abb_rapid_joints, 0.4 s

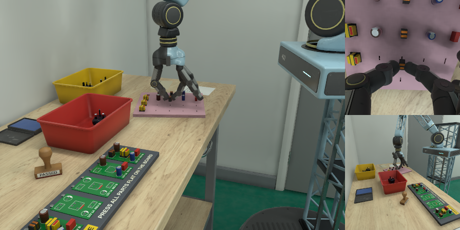R joints 46 39 37 127 -49 31 -150, 543 -126 55, -3 0 -100, -100 0 3, 7, tips 0 -17 176, 30 100 173, 0 13 178, -30 107 171. Torso joints 562. Camera 507 962 431, 2 -92 -39, -100 -2 0
MoveAbsJ [45.6,39.0,37.0,127.0,-48.8,31.1,-150.0], vmax, fine, tool0;
g_MoveTo 6.5;
Set_thumb [0.0,-16.9,175.8];
Set_index [30.3,100.4,173.2];
Set_middle [0.0,12.9,178.0];
Set_ring [-30.3,106.7,171.1];
Set_torso [562.2];

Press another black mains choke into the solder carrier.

MoveAbsJ [44.1,36.6,40.3,126.5,-44.7,34.0,-148.3], vmax, fine, tool0;
g_MoveTo 0.0;
Set_thumb [0.0,-12.3,174.5];
Set_index [30.3,99.8,173.3];
Set_middle [0.0,6.0,174.7];
Set_ring [-30.3,111.0,167.9];
